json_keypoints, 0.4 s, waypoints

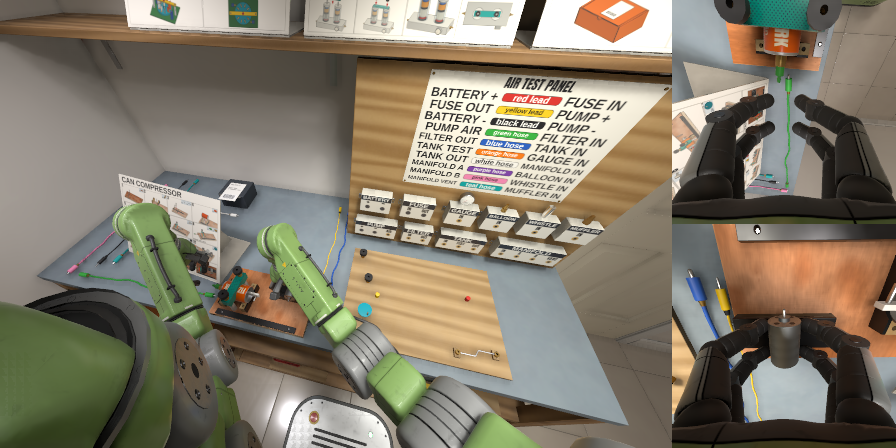R 409 231 58, 0 0 -100, -1 100 0, 33, tips 19 -24 147, 18 25 147, -18 25 147, -18 -24 147. L 351 498 147, 8 9 -99, -100 -4 -8, 22, tips 19 19 147, 18 -19 147, -18 -19 147, -18 19 146. Base. Camera 109 21 747, 65 15 -74, 23 -97 0
{"right": {"points": [409.1, 231.0, 178.3, 408.9, 204.5, 58.3, 408.5, 257.6, 58.3], "thumb": [18.7, -23.6, 146.7], "index": [18.4, 25.5, 146.6], "middle": [-18.4, 24.9, 146.7], "ring": [-18.4, -24.3, 146.7]}, "left": {"points": [341.9, 486.8, 266.5, 330.7, 497.1, 145.6, 372.2, 498.6, 149.1], "thumb": [18.6, 18.7, 146.6], "index": [18.4, -18.9, 146.9], "middle": [-18.4, -18.6, 146.5], "ring": [-18.4, 18.5, 146.5]}, "base": [0.0, 0.0, 0.000]}

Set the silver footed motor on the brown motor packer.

{"right": {"points": [408.2, 230.9, 177.9, 408.6, 196.7, 58.0, 408.0, 264.9, 57.9], "thumb": [18.7, -32.2, 146.7], "index": [18.4, 32.4, 146.6], "middle": [-18.4, 32.3, 146.8], "ring": [-18.4, -31.8, 146.7]}, "left": {"points": [342.4, 487.3, 265.9, 331.2, 497.6, 145.0, 372.7, 499.1, 148.5], "thumb": [18.6, 18.5, 146.6], "index": [18.4, -19.0, 146.9], "middle": [-18.4, -17.9, 146.8], "ring": [-18.4, 17.9, 146.6]}, "base": [-0.5, 0.2, 0.000]}
